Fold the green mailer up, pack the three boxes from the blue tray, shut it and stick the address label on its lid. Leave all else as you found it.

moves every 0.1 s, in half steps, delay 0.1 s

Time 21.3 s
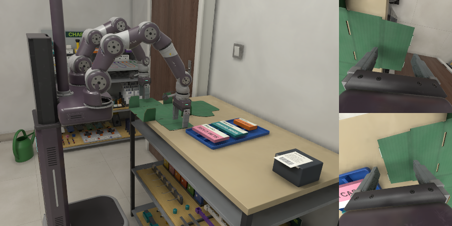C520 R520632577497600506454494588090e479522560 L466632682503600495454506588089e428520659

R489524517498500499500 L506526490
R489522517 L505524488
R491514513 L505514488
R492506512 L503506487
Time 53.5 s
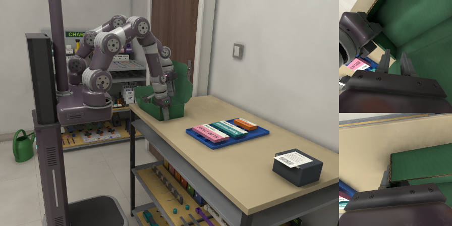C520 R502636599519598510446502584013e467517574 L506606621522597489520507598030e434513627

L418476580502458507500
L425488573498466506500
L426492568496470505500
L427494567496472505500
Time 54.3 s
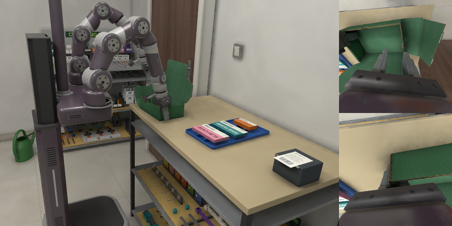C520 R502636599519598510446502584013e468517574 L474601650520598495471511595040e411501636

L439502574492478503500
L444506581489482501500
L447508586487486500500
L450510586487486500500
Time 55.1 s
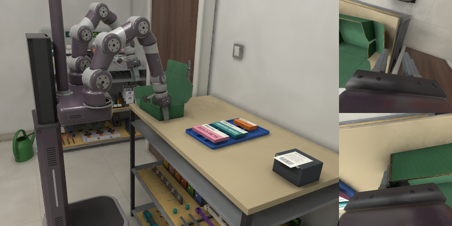C520 R502636599518598510446502584013e468517574 L453607679525595480452530582040e406504653

L495574503485500493500
L494576500487502491500
L496548502
L499516502497500497500
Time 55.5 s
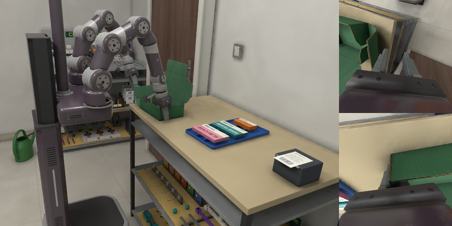C520 R502636599518598510446501584013e468517574 L452621680530591471455541579040e410513663

R504514495
hold
hold
hold
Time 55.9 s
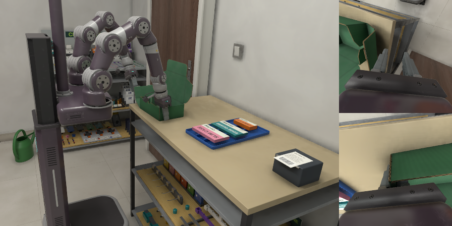C520 R502636599518598510446501584013e468517574 L452621680530591470455541579040e410513664

L516492472503500503500
L531482448505498504500
L536476442507498504500
L532474451510498506504
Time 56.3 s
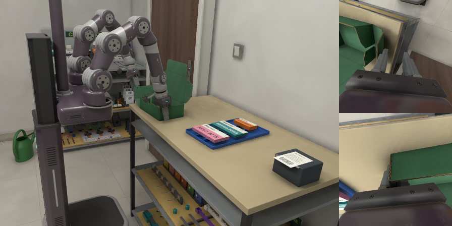C520 R502636599518598510446501584013e468517574 L457618671528592474453537580039e411510656

L519472469513498509500
L513476482513500509515
L516492475500500500500
L528508458485502490500
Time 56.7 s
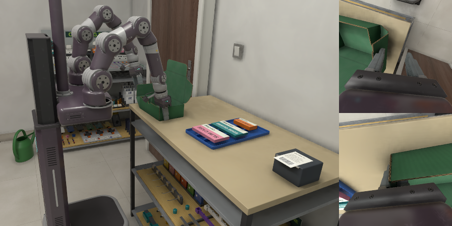C520 R502636599518598510446501584013e468517574 L461614665524595481451529582056e412506649

L537506445485502490500
L542496436
L543494431494502495500
L541496433490502494500
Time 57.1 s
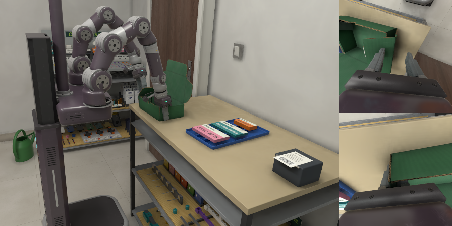C520 R502636599518598510446501584013e468517574 L470614652529592473453538580055e415507645

L534510448
L525528461498500499500
L514540478507500504500
L505542491515498510497
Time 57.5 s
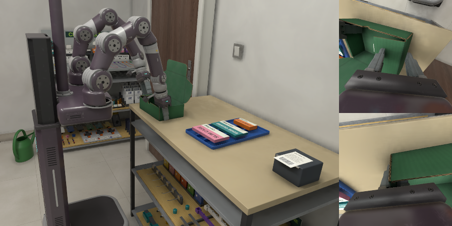C520 R502636599518598510446501584013e468517574 L475619644529592473454538580056e421510643

L497540503525496516500
L491536511534496521493
L491534513531496519500
L491534513525496514491
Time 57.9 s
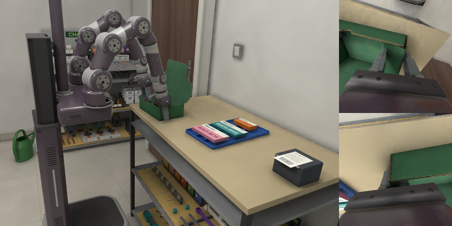C520 R502636599518598510446501584013e468517574 L474627645516598493448514584046e429512639

L487530512521498513500
L487522510521498510493
L486516507521498500500
L489512504521500491469
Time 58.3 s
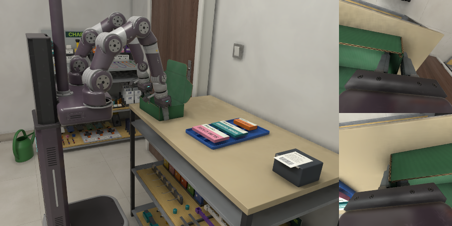C520 R502636599518598510446501584013e468517574 L472632647512599509446499584031e433514636

L492506501513500490500
hold
hold
L500504500
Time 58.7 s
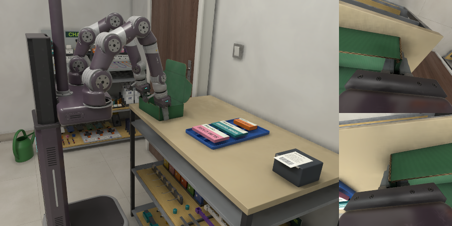C520 R502636599518598510445501584013e468517574 L471633647517598513445498584013e431514634

R504506495
R503498497498500496523
R503492497
R504480498
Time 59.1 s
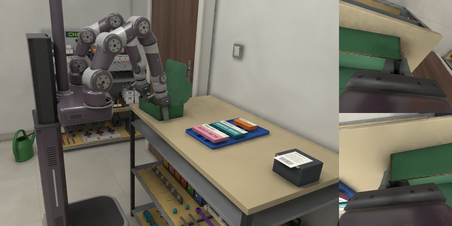C520 R501636599518598509445502584036e467517574 L471633647517598513445498584013e430514634

R504440501
R502402504498498499492
R501388517497486503500
R503396537496472507468
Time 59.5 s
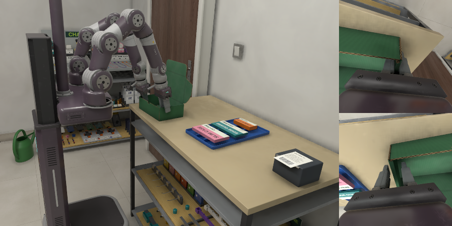C520 R502618601518598509442503581028e459507568 L471633647517598513445498584013e431514634

R496432557499462507500
R487468573503458505500
R483486585505456504500
R482492589505456504500
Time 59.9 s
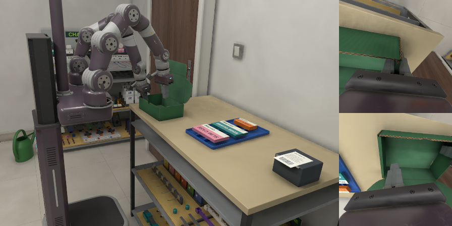C520 R500609615511598514420500561000e457505571 L471633647517598513445498584013e430514634

R479494592505456504500
R476494596507456504500
R471500602510452503500
R466510605512450505500
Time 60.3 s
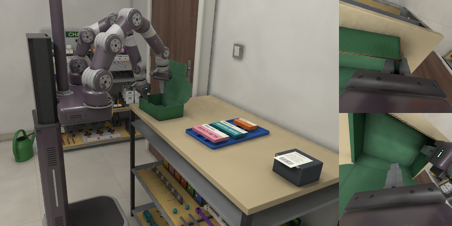C520 R495608636503598520405497531000e458511581 L471633647517598513445498584013e431514634

R464514604512448505500 L497502503
R466518595513450503500
R471524568510468501500
R480526538
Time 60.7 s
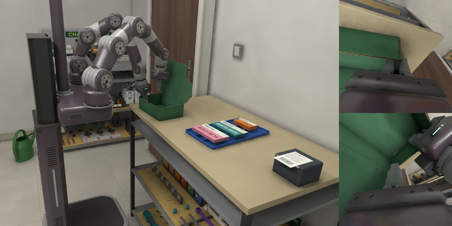C520 R488613655493597525400494499000e460519591 L471633647517598513446498584013e430514634

R489516517
hold
hold
hold
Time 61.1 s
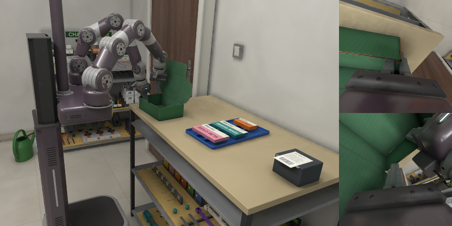C520 R487615657493596526400493498000e460521593 L471633647517598513446498584013e430514634

hold
hold
hold
R498498496
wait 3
